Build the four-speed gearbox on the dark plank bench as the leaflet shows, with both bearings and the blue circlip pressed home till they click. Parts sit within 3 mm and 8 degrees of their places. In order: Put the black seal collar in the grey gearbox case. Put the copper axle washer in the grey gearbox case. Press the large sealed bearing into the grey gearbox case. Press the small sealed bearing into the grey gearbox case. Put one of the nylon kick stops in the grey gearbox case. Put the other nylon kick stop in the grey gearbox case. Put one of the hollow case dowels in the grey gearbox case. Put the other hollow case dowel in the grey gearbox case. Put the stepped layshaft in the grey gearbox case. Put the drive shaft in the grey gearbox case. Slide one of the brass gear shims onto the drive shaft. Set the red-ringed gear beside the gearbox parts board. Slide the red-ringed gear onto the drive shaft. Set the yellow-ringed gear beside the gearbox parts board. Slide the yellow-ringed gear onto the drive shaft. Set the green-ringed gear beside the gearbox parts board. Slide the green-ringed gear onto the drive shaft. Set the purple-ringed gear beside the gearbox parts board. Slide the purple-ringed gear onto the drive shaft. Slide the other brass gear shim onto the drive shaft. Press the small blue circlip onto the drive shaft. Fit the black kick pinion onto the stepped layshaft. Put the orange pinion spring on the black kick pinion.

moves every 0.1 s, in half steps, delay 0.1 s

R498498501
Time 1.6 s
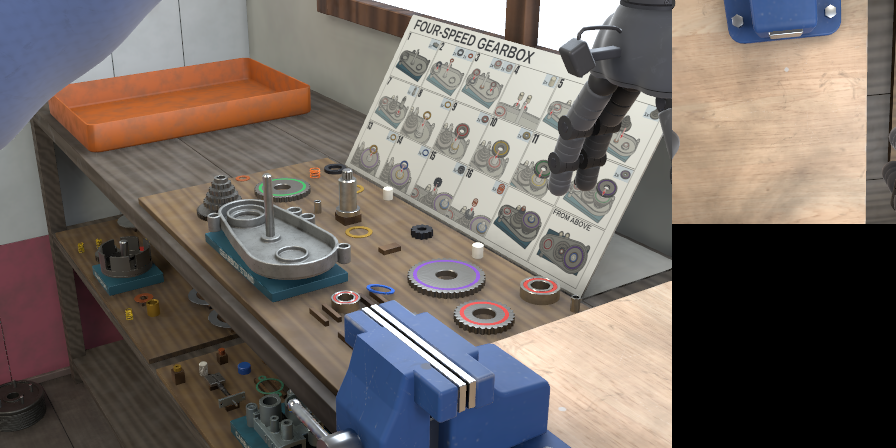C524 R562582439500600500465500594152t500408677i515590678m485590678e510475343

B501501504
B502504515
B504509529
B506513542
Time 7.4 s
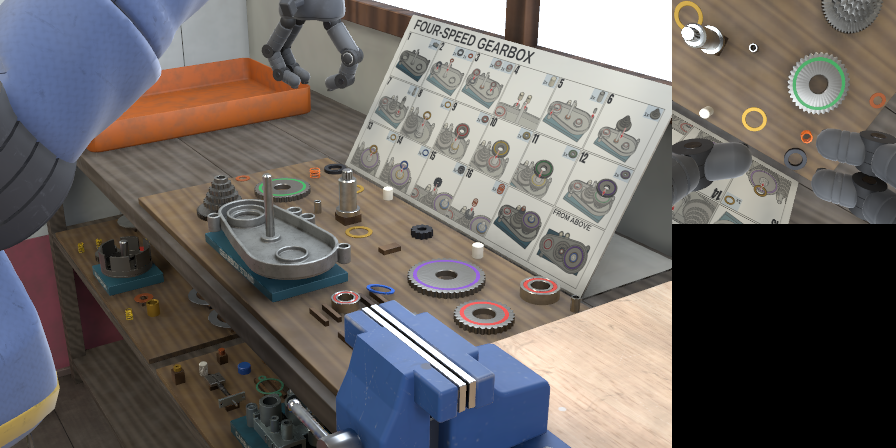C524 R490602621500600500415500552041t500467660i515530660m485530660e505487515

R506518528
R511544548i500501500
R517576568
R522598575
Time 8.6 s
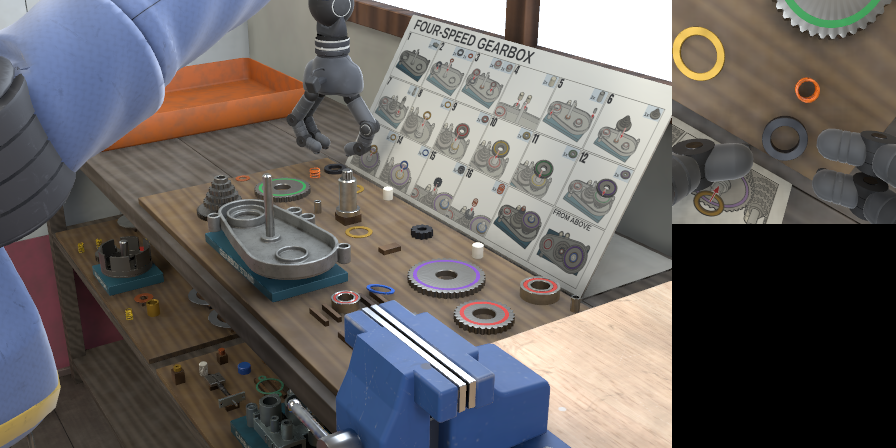C524 R497639645500600499415500552041t500468659i515531660m485531660e500518539

hold
hold
R500498502
R498498501
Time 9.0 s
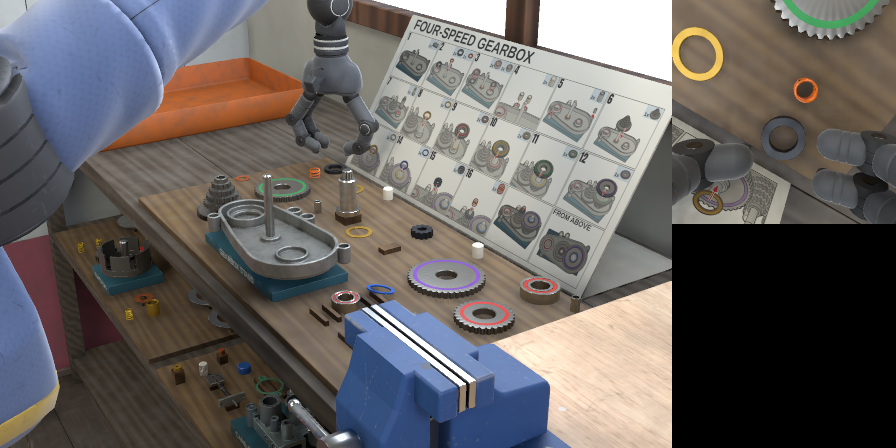C524 R497639645500600500415500552041t500468659i515531660m485531660e500518539

hold
hold
hold
R500516500
R500534500
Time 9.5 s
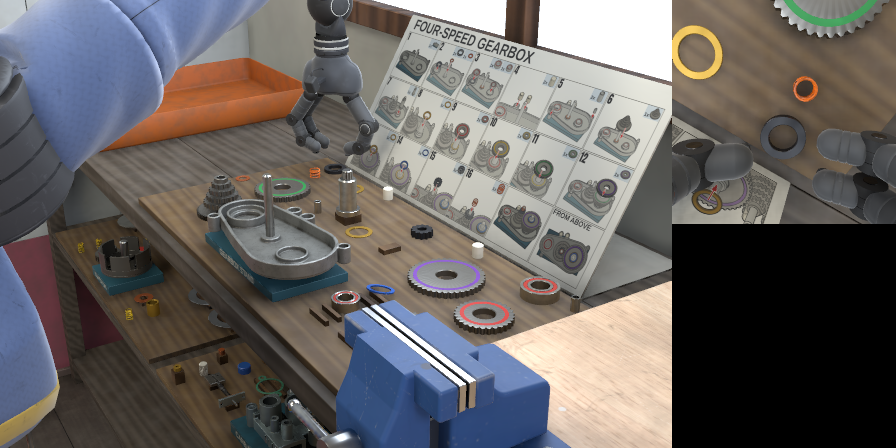C524 R497639646500600500415500552041t500468659i515531660m485531660e500518540

R498540500
R498532500
R496516499
hold
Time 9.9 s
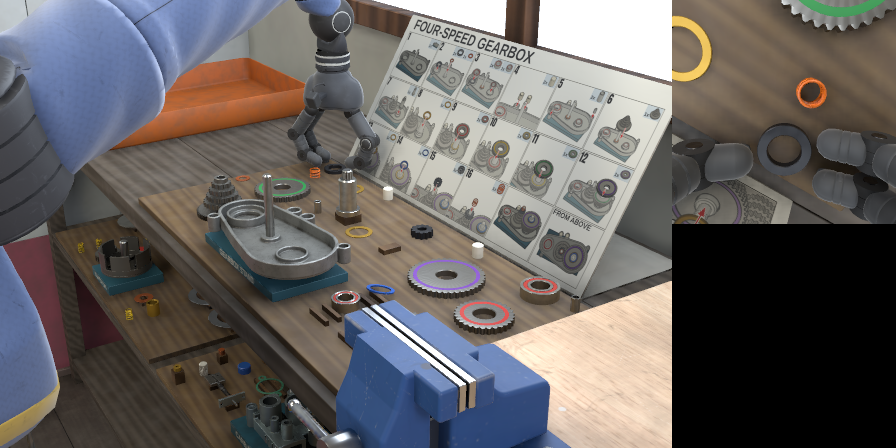C524 R497646646500600500415500552041t500468659i515531660m485531660e501523541

hold
R498498500
Rt500505500i500496500m500496500
Ri500495500m500495500
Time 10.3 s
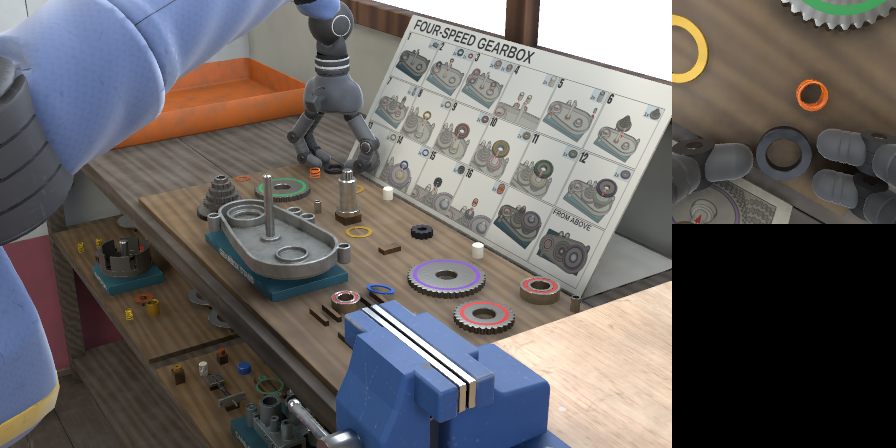C524 R497647646500600500415500552041t500468659i515531660m485531660e501524541

Rt500505500
Rt500503500i500495500m500495500
Rt500499500i500495500m500495500
Rt500497500i500501500m500495500
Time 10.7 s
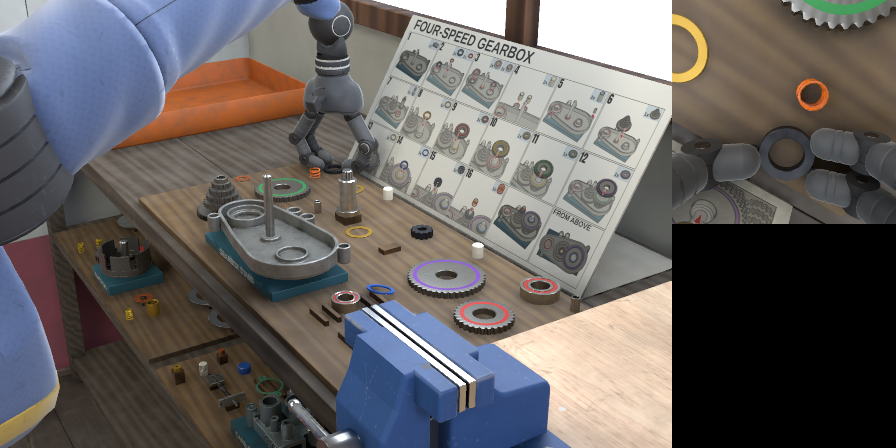C524 R497647646500600500415500552031t500473659i515526660m485525660e501524541

Ri500501500m500495500
Rt500501500i500499500m500501500
Rt500503499i500497499m500500499
Rt500504499i500496499m500500499
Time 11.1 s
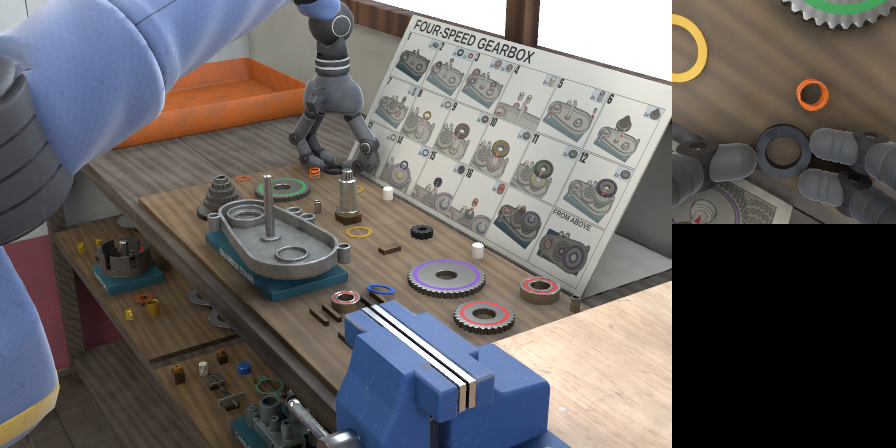C524 R497647646500600500415500552031t500471659i515526660m485522660e501524541

hold
hold
R496494499t500503499i500496499m500499500
R495472495m500498500
R491448486500494500500
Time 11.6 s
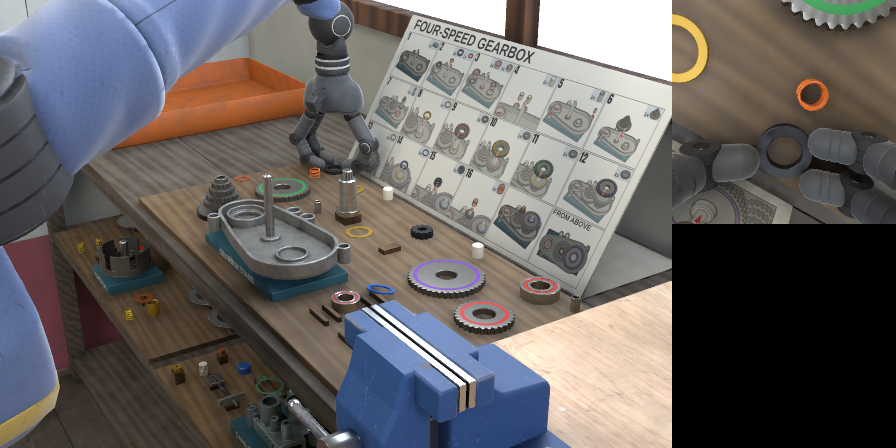C524 R497647646500600500415500552029t500472658i515525660m485522659e501524541

R479436456500472500500t500504499i500495499e512440466
R466438426500450500500m500498499e522422448
R459452410500438500500t500505498i500495498m500497499e526426440
R458472406498434500500e525440444
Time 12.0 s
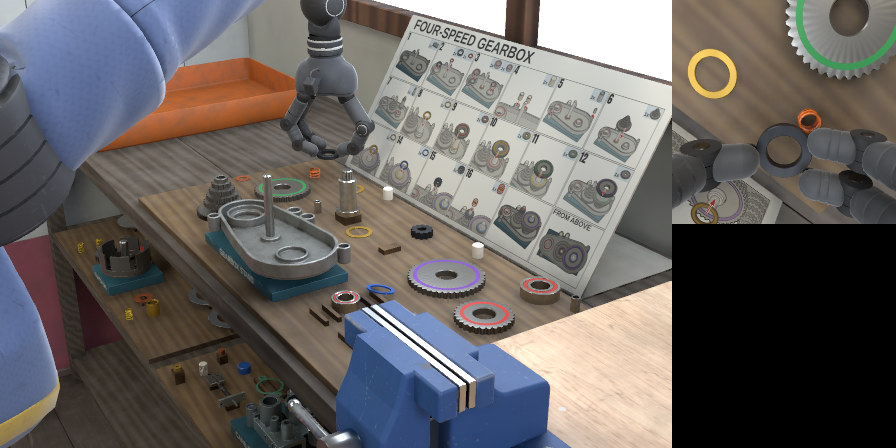C524 R493636637500600501406500535029t500472659i515525661m485521660e504511533

R458488406498434501500t500506498i500494498e522450450
R457490410498434501500
R457490410498434501500
R457490412498434501500t500506497i500494497
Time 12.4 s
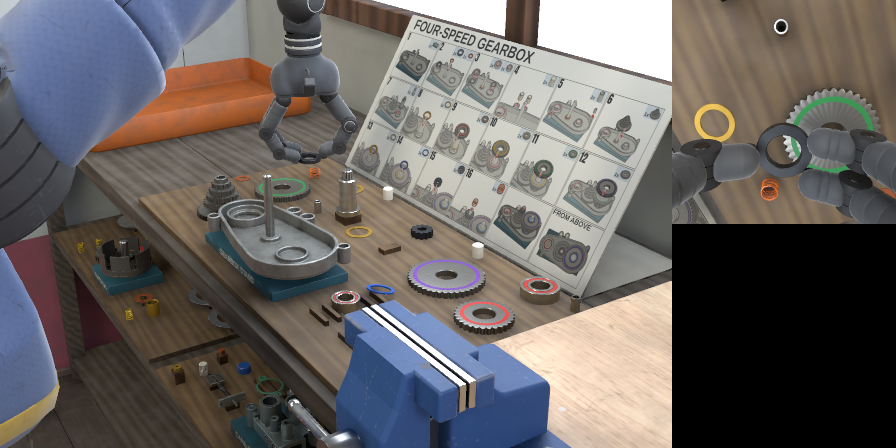C524 R485632618501600501401501488029t500472659i515525661m485521660e509498520

R459492412498434501500
R459492412498434501500e524484458
R457492410498434501500e526488457
R458490408498434501500
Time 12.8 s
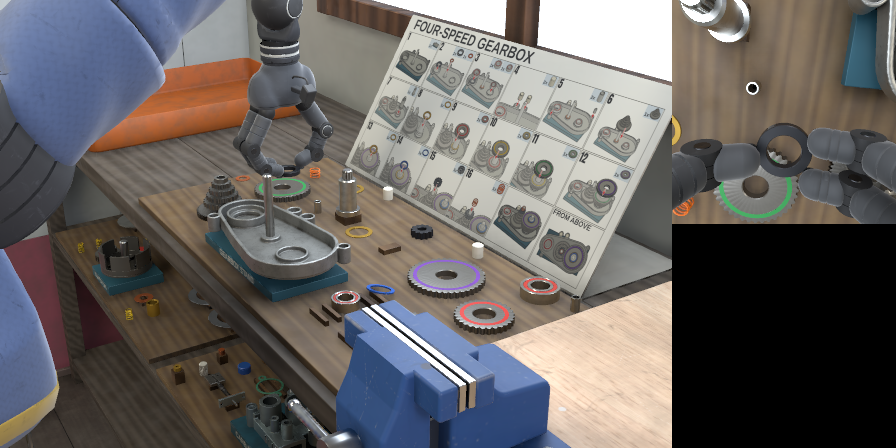C524 R476630599500600501418501443028t500472659i515525661m485521660e513490510

R454490405498434500500
R454492405498436500500
R459510419498446501500e506484475
R471524440498462501500
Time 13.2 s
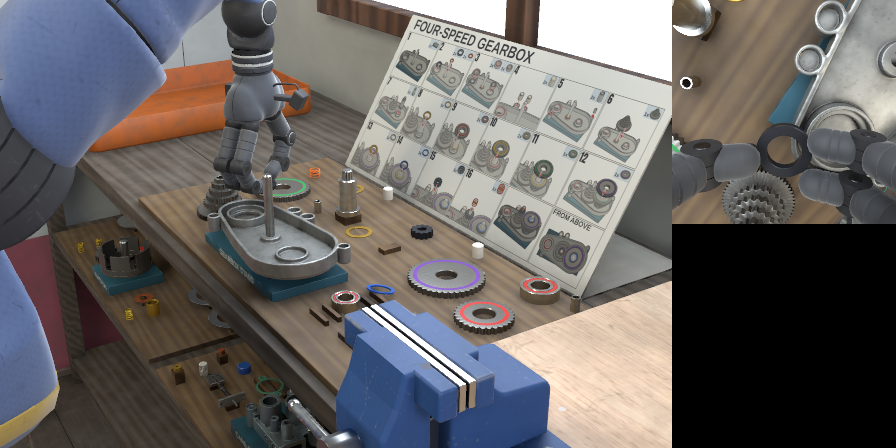C524 R468629579501600501454501411028t500472659i515525661m485521660e515484500

R483520467498480501500
R492506490
hold
hold
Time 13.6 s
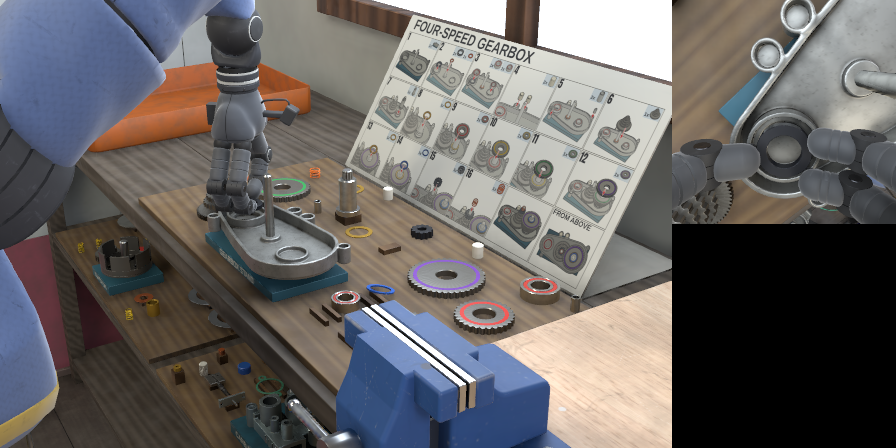C524 R464633571500600501471501404028t500472659i515525661m485521660e516483499

hold
R496500499498500500500
R494504499
R494504501
R494504501
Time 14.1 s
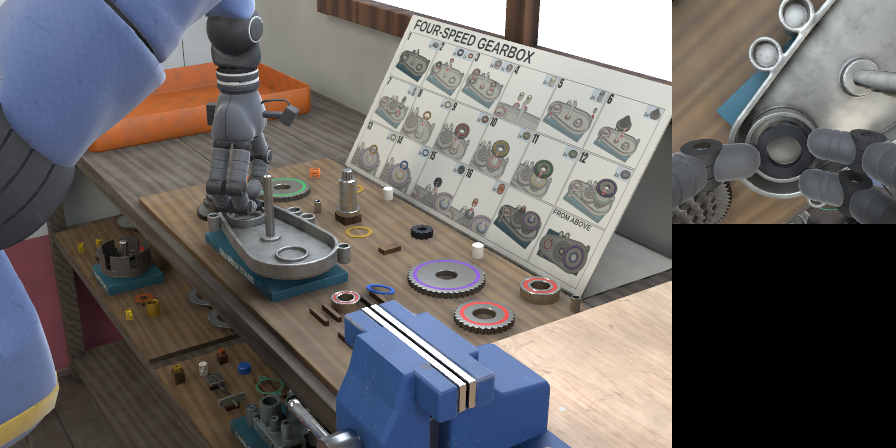C524 R464633571500600500471499404028t500472659i515525661m485521660e516483500

R496506499
R496512499
R498508500
hold
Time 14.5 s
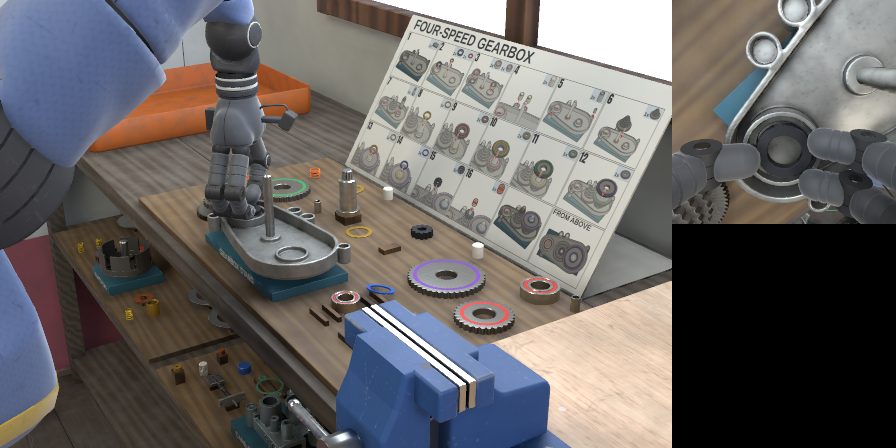C524 R463635571500600500471500404029t500473659i515525661m485522660e516485501

hold
R496502501
R495502503
Rt500505499m500495498
